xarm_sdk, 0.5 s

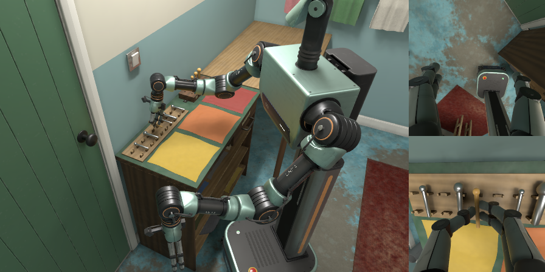R 522 -453 869, 14 2 -99, -60 -79 -10, 2, tips 0 -9 145, 12 10 146, -12 10 146. L 545 237 894, 0 0 -100, 0 -100 0, 126, tips 0 75 145, 12 -74 147, -12 -74 147. Base. Camera 580 764 1828, -19 -73 -66, -97 24 1
right.set_servo_cartesian([522.4, -452.6, 868.9, -174.0, -5.7, -37.6])
right.set_gripper_position(15)
right.move_thumb(0.0, -9.4, 144.5)
right.move_index(11.5, 10.0, 146.3)
right.move_middle(-11.5, 9.9, 146.3)
left.set_servo_cartesian([545.3, 237.2, 893.9, -179.9, 0.0, 0.0])
left.set_gripper_position(850)
left.move_thumb(0.0, 75.1, 145.4)
left.move_index(11.5, -74.1, 146.5)
left.move_middle(-11.5, -74.1, 146.5)
base.move(0.0, 0.0, 0.0)

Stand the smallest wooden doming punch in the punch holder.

right.set_servo_cartesian([527.0, -462.1, 892.2, -158.7, -20.6, -33.6])
right.set_gripper_position(0)
right.move_thumb(0.0, 1.5, 139.2)
right.move_index(11.5, 0.2, 142.4)
right.move_middle(-11.5, 0.6, 142.8)
left.set_servo_cartesian([545.0, 236.9, 894.2, -179.9, -0.1, 0.0])
base.move(0.0, 0.1, 0.0)
